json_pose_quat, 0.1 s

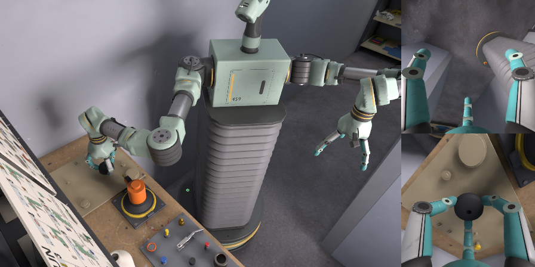R 233 -557 51, 0 0 -100, 86 -51 0, 50, tips 0 -32 146, 29 18 146, -28 17 145. L 404 239 262, 0 0 -100, 0 -100 0, 142, tips 0 82 147, 71 -41 147, -71 -41 147. Base. Camera 974 -329 929, -71 13 -69, 12 99 5
{"right": {"position": [0.233, -0.557, 0.051], "rotation": [0.002, 0.869, 0.494, 0.000], "gripper": 0.050, "thumb": [0.000, -0.032, 0.146], "index": [0.029, 0.018, 0.146], "middle": [-0.028, 0.017, 0.145]}, "left": {"position": [0.404, 0.239, 0.262], "rotation": [0.001, -1.000, -0.001, 0.001], "gripper": 0.142, "thumb": [0.000, 0.082, 0.147], "index": [0.071, -0.041, 0.147], "middle": [-0.071, -0.041, 0.147]}, "base": [0.000, 0.000, 0.000]}

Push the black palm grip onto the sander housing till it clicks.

{"right": {"position": [0.249, -0.543, 0.112], "rotation": [0.001, 0.869, 0.494, 0.000], "gripper": 0.035, "thumb": [0.000, -0.001, 0.131], "index": [-0.010, -0.006, 0.120], "middle": [0.009, -0.006, 0.121]}, "left": {"rotation": [0.000, -1.000, -0.001, 0.000]}}
